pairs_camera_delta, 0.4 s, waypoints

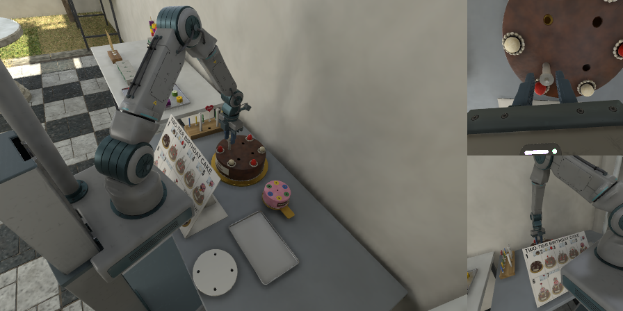R -18 -76 1118, -5 71 70, 65 56 -51, 32. Base. Camera 882, 6 -71 -70

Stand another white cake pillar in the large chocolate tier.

position x=-38 y=-61 z=+14 rotation rx=+0.4 ry=-3.2 rz=-3.1 grip=+4 | base forward=+0 left=+0 turn_left=+0.0
